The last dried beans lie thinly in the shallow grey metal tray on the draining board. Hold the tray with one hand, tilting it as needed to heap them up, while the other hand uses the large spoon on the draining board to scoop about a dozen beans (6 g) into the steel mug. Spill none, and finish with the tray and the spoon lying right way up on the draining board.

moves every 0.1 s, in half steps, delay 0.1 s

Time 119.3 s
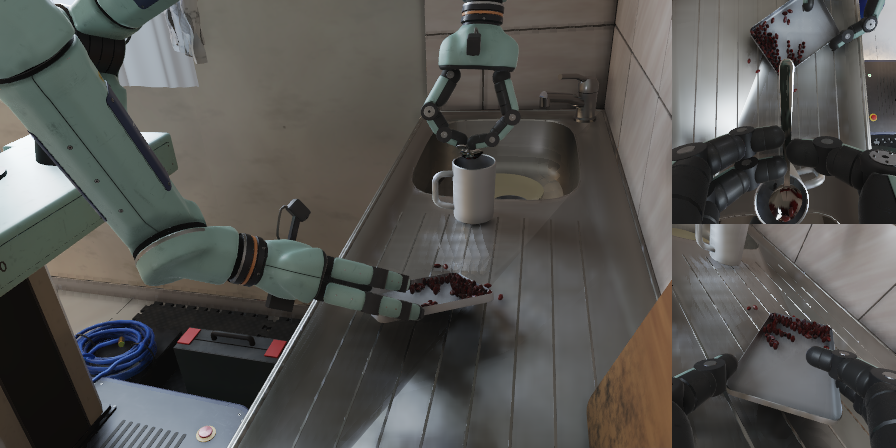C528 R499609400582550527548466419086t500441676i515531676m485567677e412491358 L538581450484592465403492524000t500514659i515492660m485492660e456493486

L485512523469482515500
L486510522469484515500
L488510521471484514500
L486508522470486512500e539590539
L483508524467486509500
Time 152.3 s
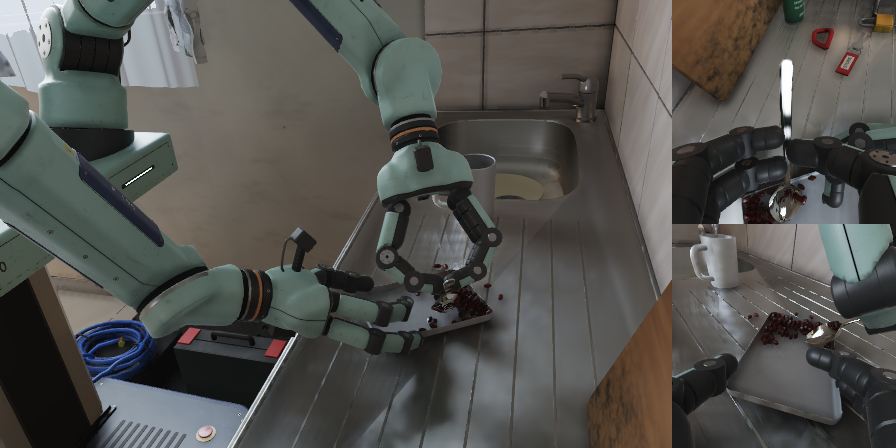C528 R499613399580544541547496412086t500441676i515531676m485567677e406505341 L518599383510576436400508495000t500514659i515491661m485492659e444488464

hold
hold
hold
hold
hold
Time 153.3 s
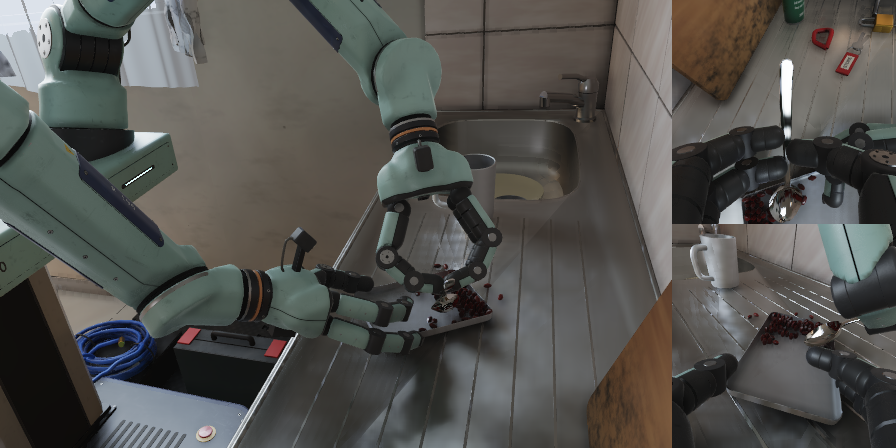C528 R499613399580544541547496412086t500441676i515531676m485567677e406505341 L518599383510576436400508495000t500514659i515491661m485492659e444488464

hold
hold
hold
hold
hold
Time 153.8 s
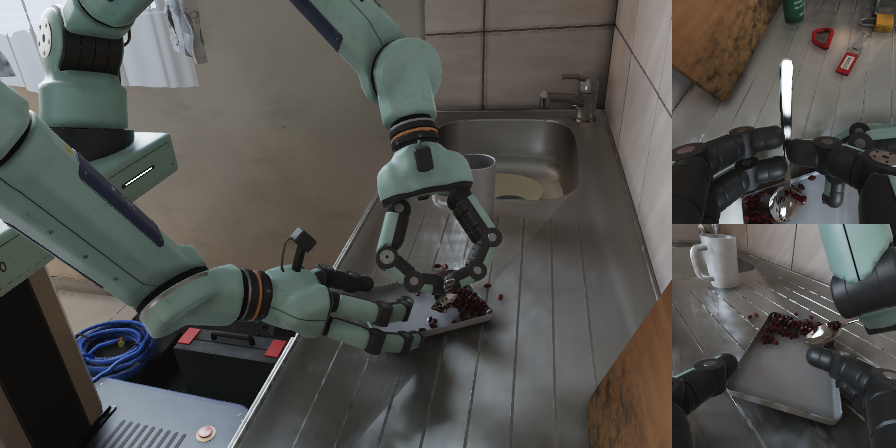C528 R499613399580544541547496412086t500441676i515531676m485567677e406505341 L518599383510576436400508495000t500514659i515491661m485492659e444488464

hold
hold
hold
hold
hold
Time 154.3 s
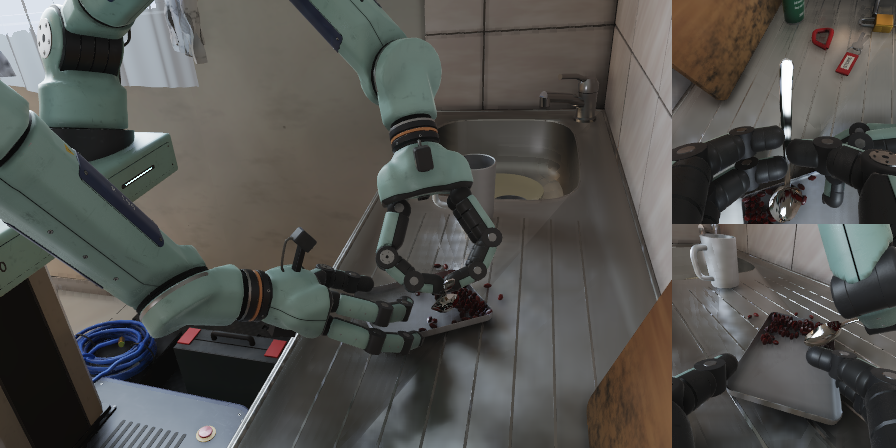C528 R499613399580544541547496412086t500441676i515531676m485567677e406505341 L518599383510576436400508495000t500514659i515491661m485492659e444488464

hold
hold
hold
hold
hold
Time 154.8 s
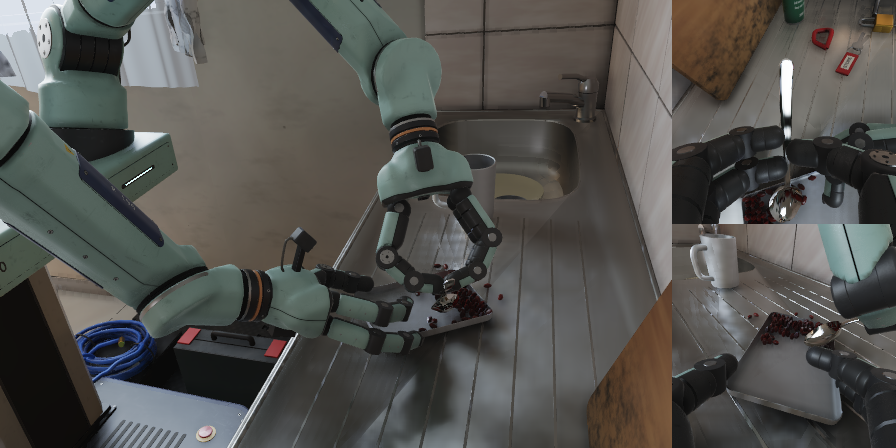C528 R499613399580544541547496412086t500441676i515531676m485567677e406505341 L518599383510576436400508495000t500514659i515491661m485492659e444488464

hold
hold
hold
hold
hold
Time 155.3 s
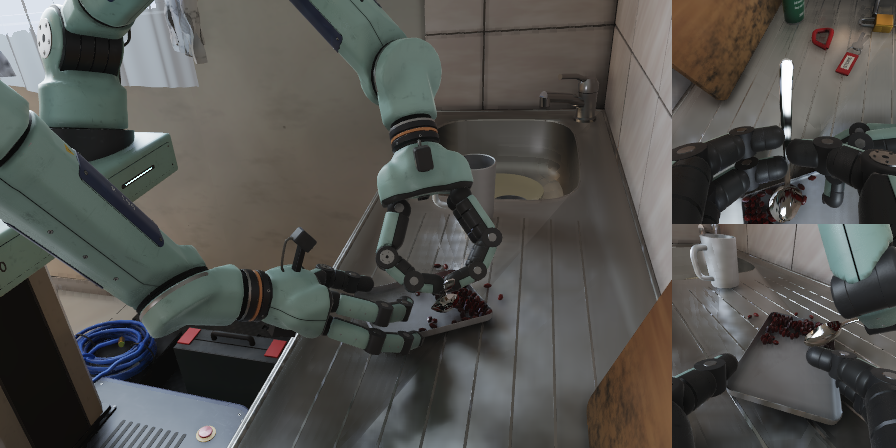C528 R499613399580544541547496412086t500441676i515531676m485567677e406505341 L518599383510576436400508495000t500514659i515491661m485492659e444488464

hold
hold
hold
hold
hold
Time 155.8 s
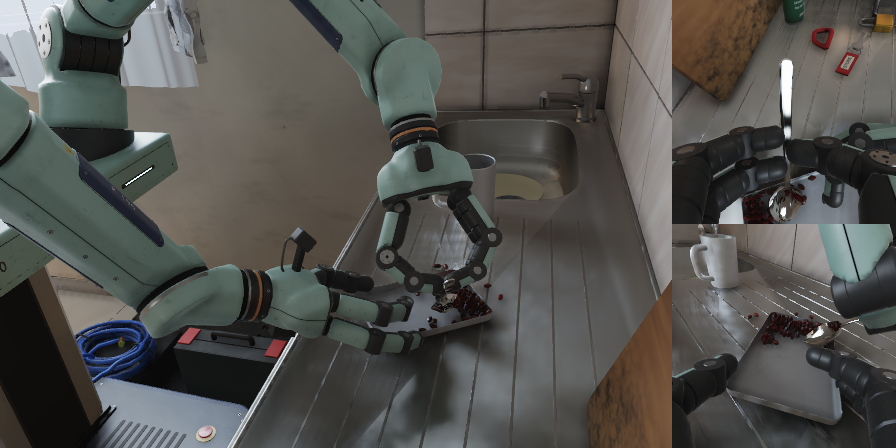C528 R499613399580544541547496412086t500441676i515531676m485567677e406505341 L518599383510576436400508495000t500514659i515491661m485492659e444488464

hold
hold
hold
hold
hold
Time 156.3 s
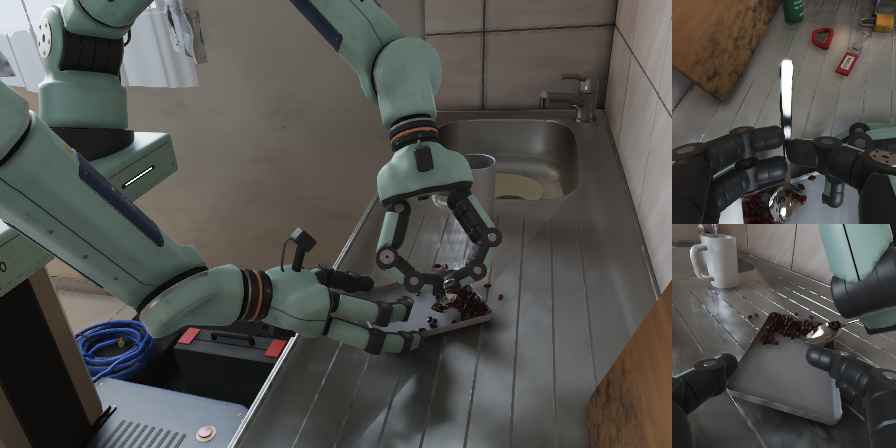C528 R499613399580544541547496412086t500441676i515531676m485567677e406505341 L518599383510576436400508495000t500514659i515491661m485492659e444488464

hold
hold
hold
hold
hold
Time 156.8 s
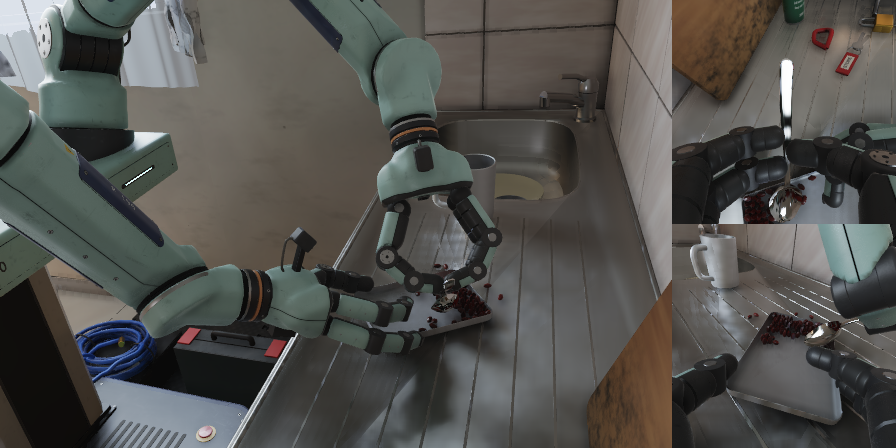C528 R499613399580544541547496412086t500441676i515531676m485567677e406505341 L518599383510576436400508495000t500514659i515491661m485492659e444488464

hold
hold
hold
hold
hold
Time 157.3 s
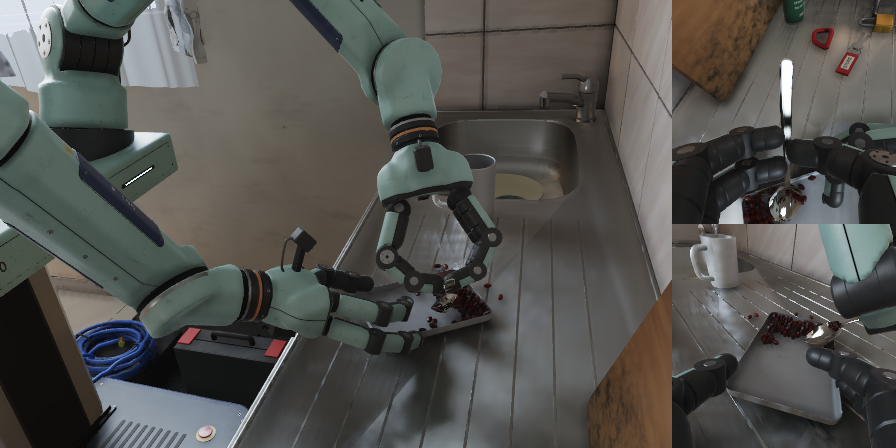C528 R499613399580544541547496412086t500441676i515531676m485567677e406505341 L518599383510576436400508495000t500514659i515491661m485492659e444488464

hold
hold
hold
hold
hold
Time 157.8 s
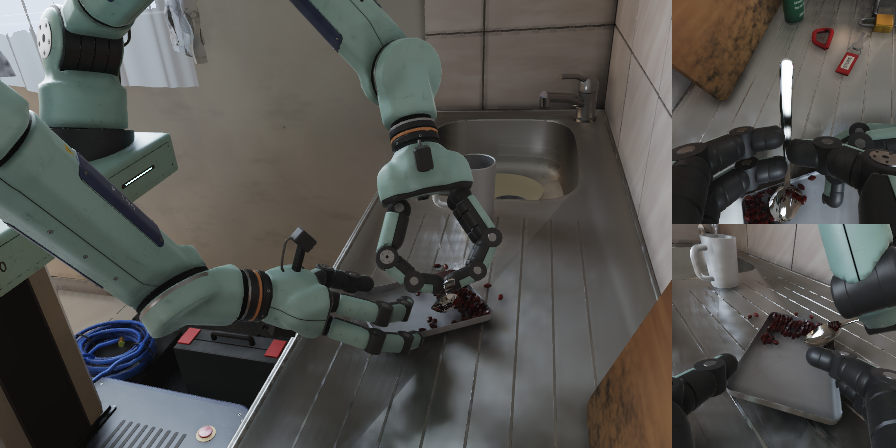C528 R499613399580544541547496412086t500441676i515531676m485567677e406505341 L518599383510576436400508495000t500514659i515491661m485492659e444488464

hold
hold
hold
hold
hold
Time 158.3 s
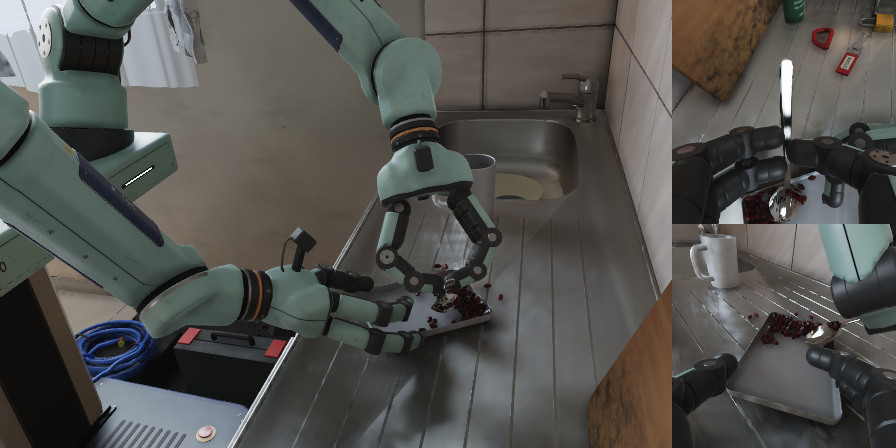C528 R499613399580544541547496412086t500441676i515531676m485567677e406505341 L518599383510576436400508495000t500514659i515491661m485492659e444488464

hold
hold
hold
hold
hold
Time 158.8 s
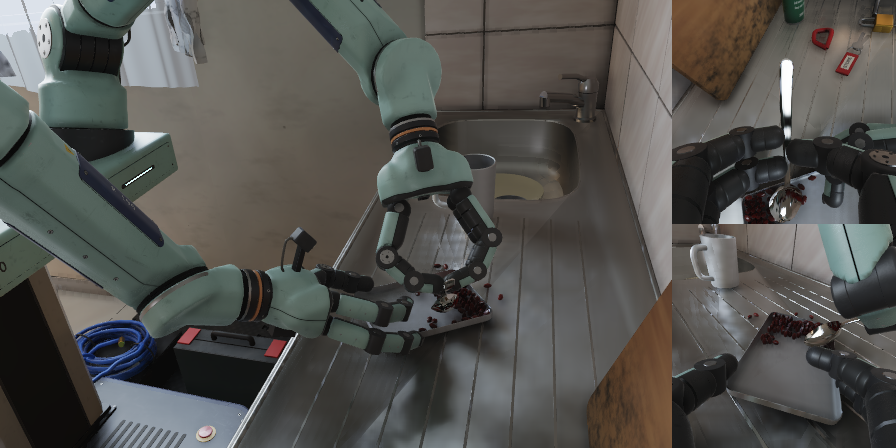C528 R499613399580544541547496412086t500441676i515531676m485567677e406505341 L518599383510576436400508495000t500514659i515491661m485492659e444488464

hold
hold
hold
hold
hold
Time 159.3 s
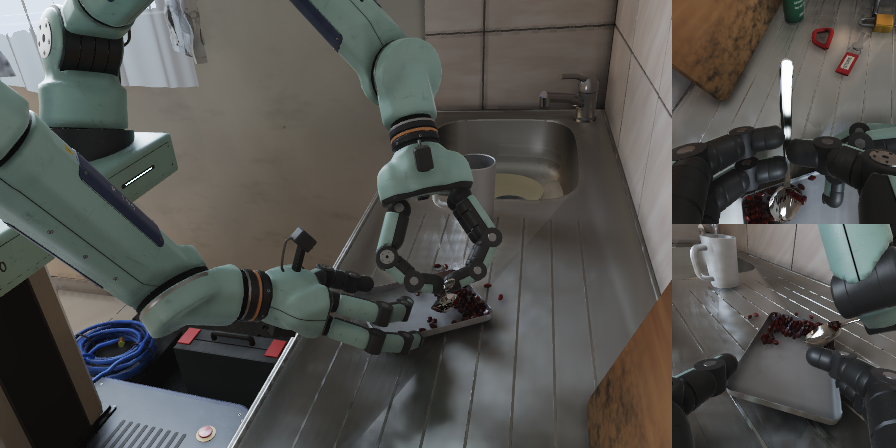C528 R499613399580544541547496412086t500441676i515531676m485567677e406505341 L518599383510576436400508495000t500514659i515491661m485492659e444488464

L497502504
L497504504
L497506504
hold
R497500504
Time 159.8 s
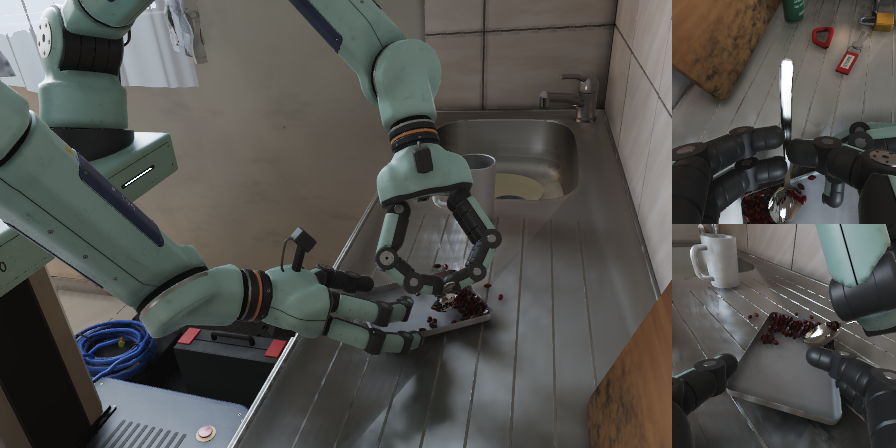C528 R499613399580544541547496412086t500441676i515531676m485567677e406505341 L518600383510577436400508495000t500514659i515491661m485492659e444488464

hold
hold
hold
hold
L498502501
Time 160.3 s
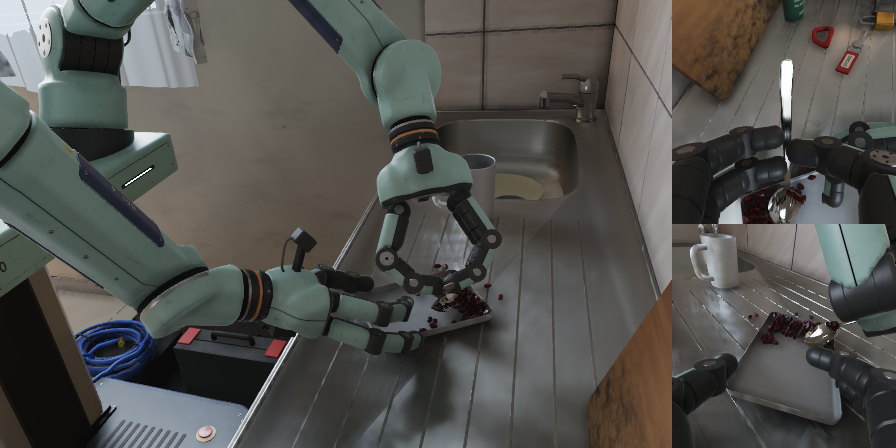C528 R499614399580544541547496412086t500441676i515531676m485567677e406505341 L518600383510577437400508495000t500514659i515491661m485492659e444488464

hold
hold
hold
L497498504498500501500
L497492504498502501500
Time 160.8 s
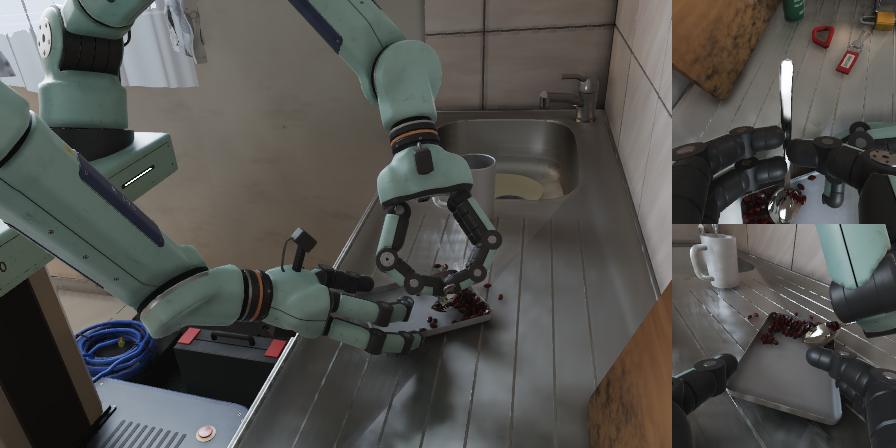C528 R499613399580544541547496412086t500441676i515531676m485567677e406505341 L518600383509577437400508495000t500514659i515491661m485492659e444489464

L498482501500504500500
L501474502502504499500
L502464504503506501500
R495500504500498500500 L503456510503506501500
R496498506497498499500 L505450515505506502500
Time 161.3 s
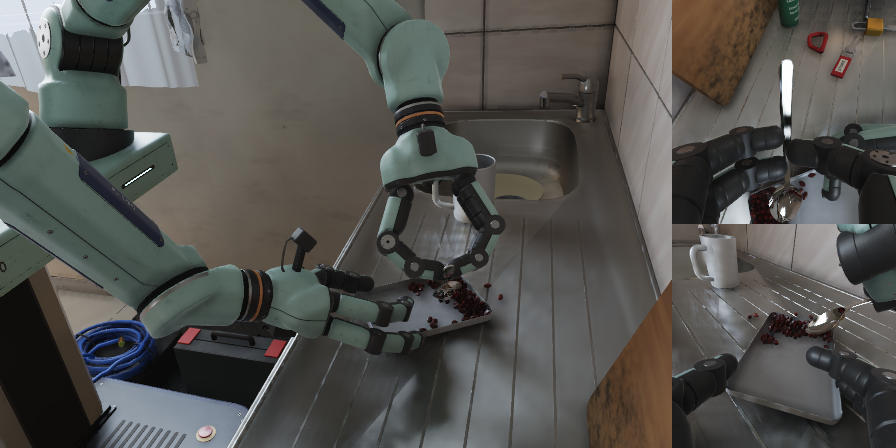C528 R499613399580544541547496412086t500441676i515531676m485567677e406505341 L518593383506578438400507499000t500514659i515491661m485492659e443487463

R496496506493498499500 L508446521506506504500e515544480
R496494506491498500500 L507448523506506504500
R496492506487498500500 L506456522504506503500
R496490506484498499500e518492527 L503468516504504503500
R497488508482498500500e519492531 L503480512
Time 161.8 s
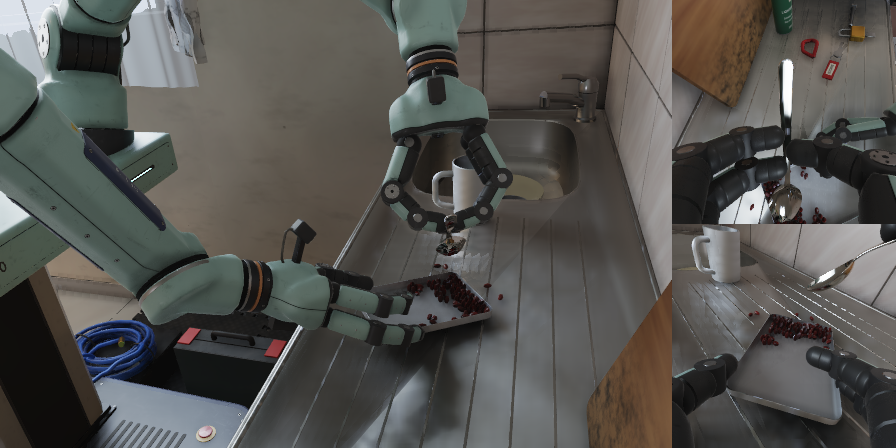C528 R499612400580547538549487414086t500441676i515531676m485567677e408499346 L520580389500581442400504505000t500514659i515491661m485492659e440483464

R497490508482500500500e521490534 L500490504
R497490508481498498500
R496490506479498499500 L497500504
R498488505481498498500 Li500502499m500502499
R496490506484500499500
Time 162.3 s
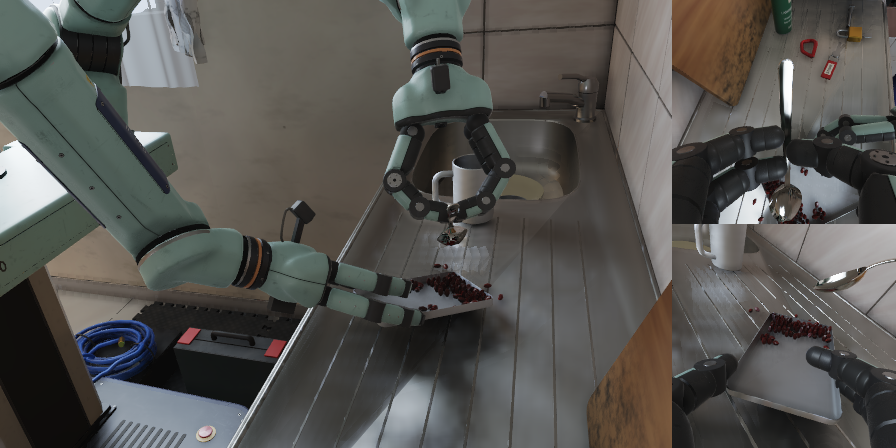C528 R499609400579552531550473417086t500441676i515531676m485567677e410492354 L521579389500581442400503505000t500514659i515491661m485492659e440482464

R495492504487500500500
R498494505488500499500
R497498504491500500500
Re515516513
hold
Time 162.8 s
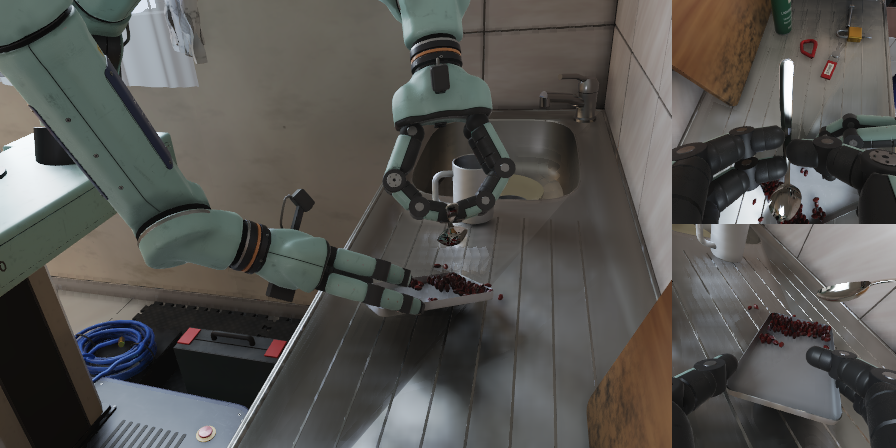C528 R499607401580555526550465420086t500441676i515531676m485567677e411486362 L521579389500581442400503505000t500514659i515491660m485492660e440482464

hold
hold
hold
R497500504499498498500
hold
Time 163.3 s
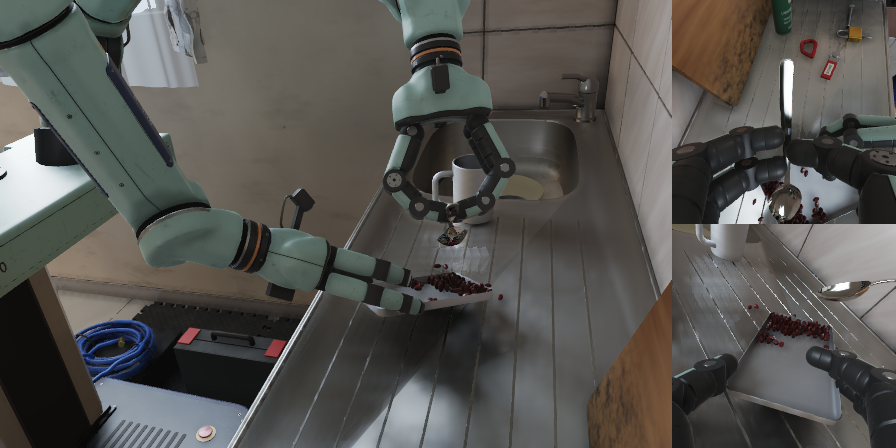C528 R499607401580555526550465421086t500441676i515531676m485567677e411486363 L521579389500581442400503505000t500514659i515491660m485492660e440483464

hold
hold
hold
hold
hold
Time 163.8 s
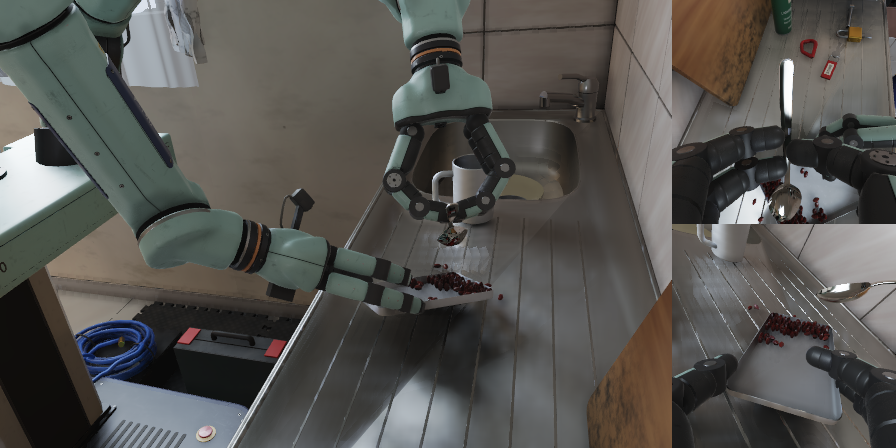C528 R499607401580555526550465421086t500441676i515531676m485567677e411486363 L521579389500581442400503505000t500514659i515491660m485492660e440483464

hold
hold
hold
hold
hold
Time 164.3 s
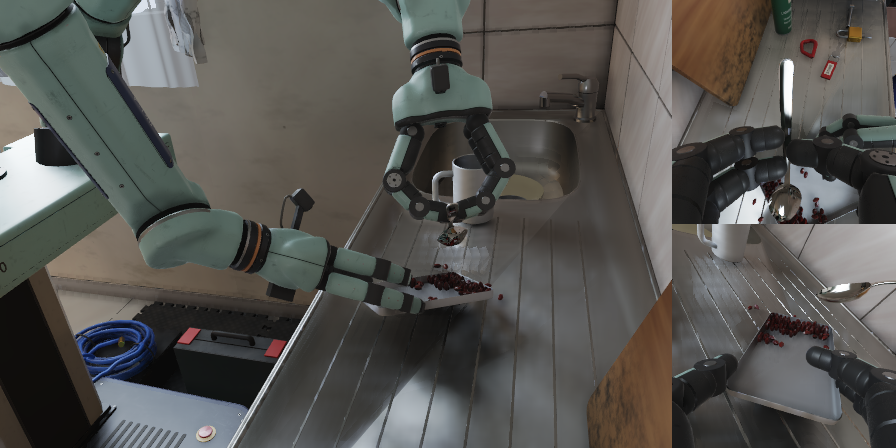C528 R499607401580555526550465421086t500441676i515531676m485567677e411486363 L521579389500581442400503505000t500514659i515491660m485492660e440483464

hold
hold
hold
hold
hold
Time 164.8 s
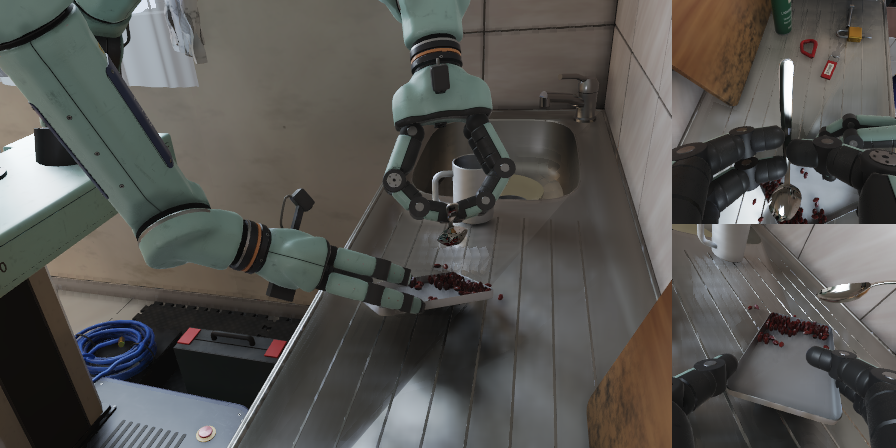C528 R499607401580555526550465421086t500441676i515531676m485567677e411486363 L521579389500581442400503505000t500514659i515491660m485492660e440483464

hold
hold
hold
hold
hold
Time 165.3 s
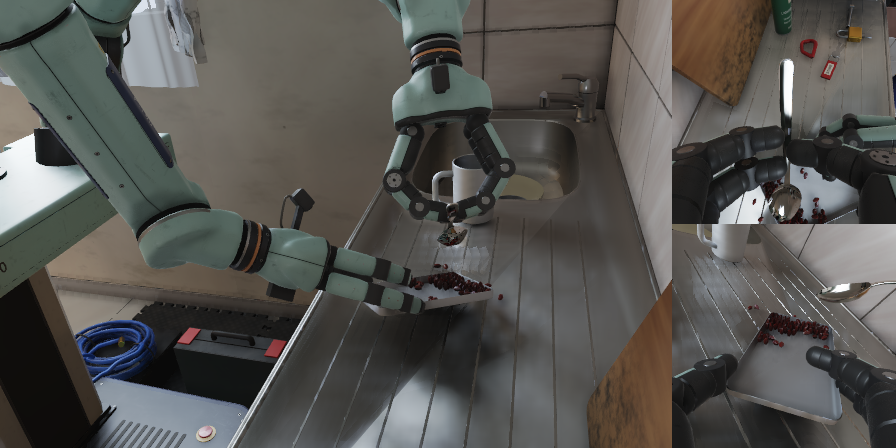C528 R499607401580555526550465421086t500441676i515531676m485567677e411486363 L521579389500581442400503505000t500514659i515491660m485492660e440483464

hold
hold
hold
hold
hold
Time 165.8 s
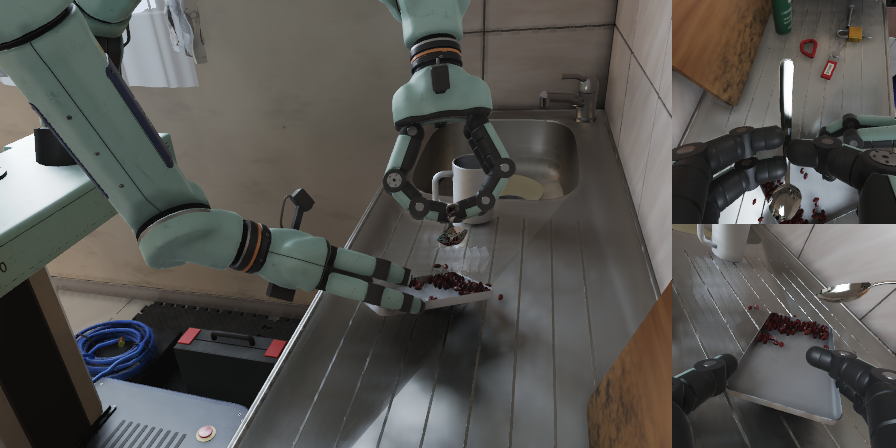C528 R499607401580555526550465421086t500441676i515531676m485567677e411486363 L521579389500581442400503505000t500514659i515491660m485492660e440483464

hold
hold
hold
hold
hold
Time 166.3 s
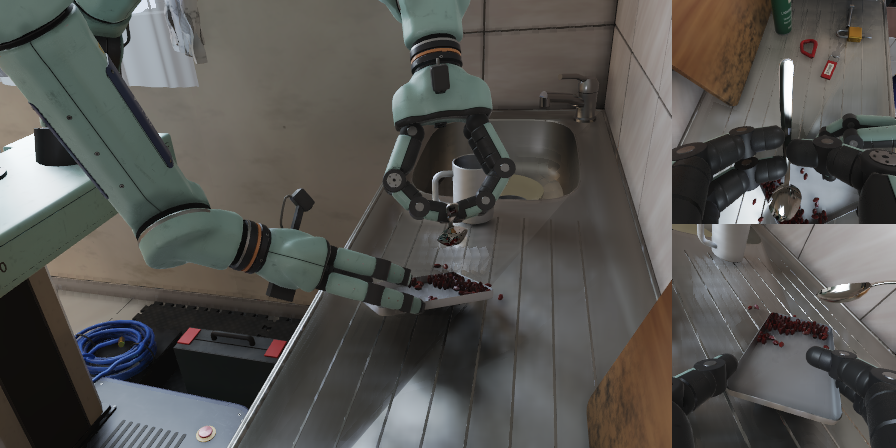C528 R499607401580555526550465421086t500441676i515531676m485567677e411486363 L521579389500581442400503505000t500514659i515491660m485492660e440483464

hold
hold
hold
hold
hold
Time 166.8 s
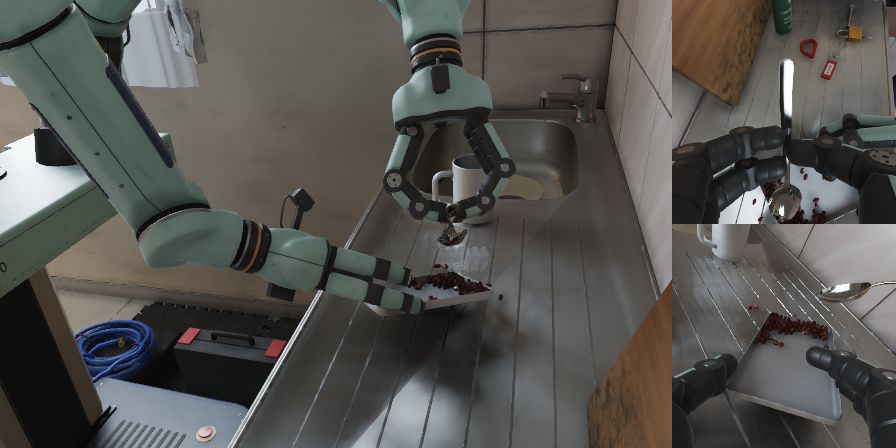C528 R499607401580555526550465421086t500441676i515531676m485567677e411486363 L521579389500581442400503505000t500514659i515491660m485492660e440483464

hold
hold
hold
hold
hold
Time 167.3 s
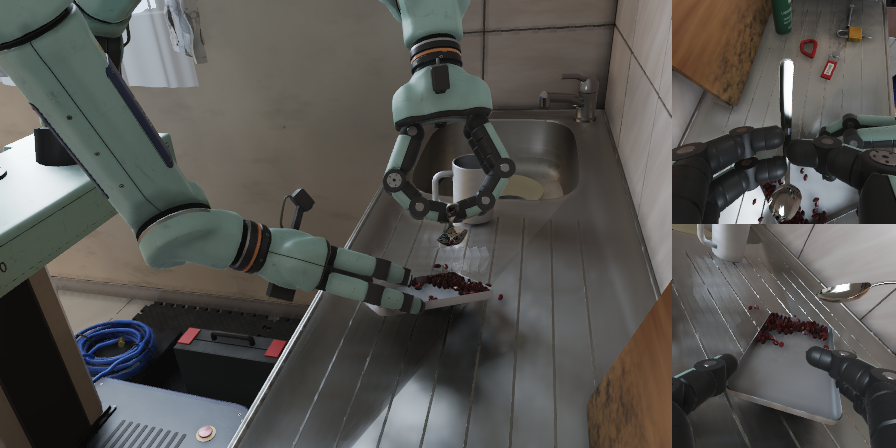C528 R499607401580555526550465421086t500441676i515531676m485567677e411486363 L521579389500581442400503505000t500514659i515491660m485492660e440483464

hold
hold
hold
hold
hold
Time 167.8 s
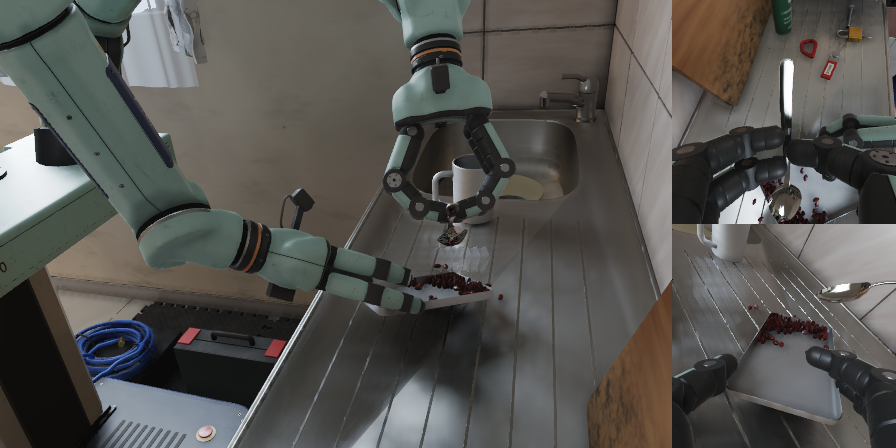C528 R499607401580555526550465421086t500441676i515531676m485567677e411486363 L521579389500581442400503505000t500514659i515491660m485492660e440483464

hold
hold
hold
hold
hold
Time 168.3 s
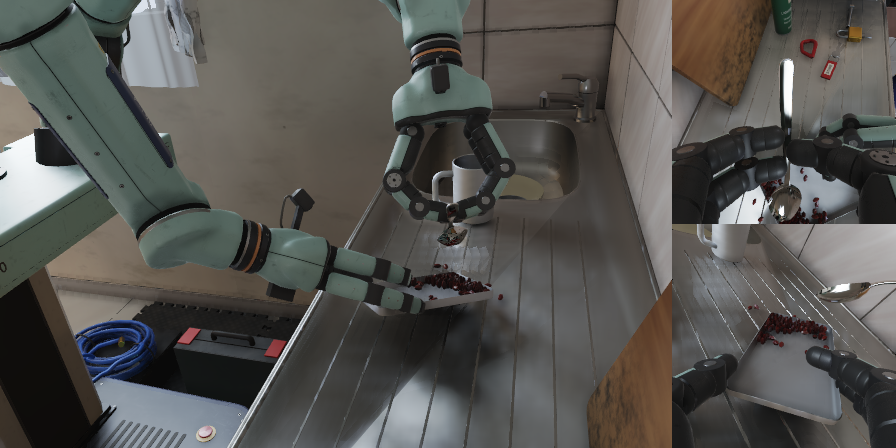C528 R499607401580555526550465421086t500441676i515531676m485567677e411486363 L521579389500581442400503505000t500514659i515491660m485492660e440483464

hold
hold
hold
hold
hold
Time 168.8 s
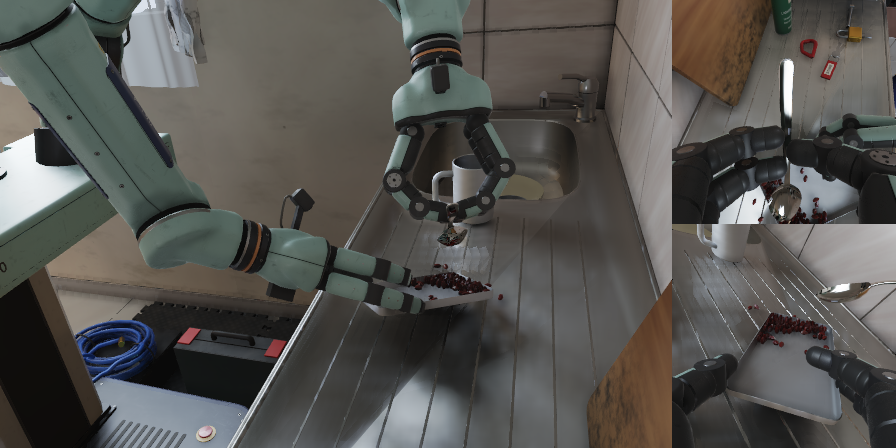C528 R499607401580555526550465421086t500441676i515531676m485567677e411486363 L521579389500581442400503505000t500514659i515491660m485492660e440483464

hold
hold
hold
hold
hold
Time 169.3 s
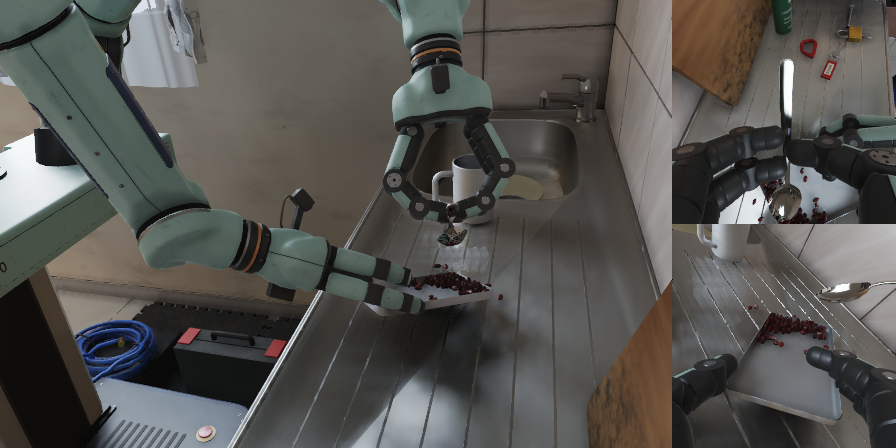C528 R499607401580555526550465421086t500441676i515531676m485567677e411486363 L521579389500581442400503505000t500514659i515491660m485492660e440483464

hold
hold
hold
hold
hold
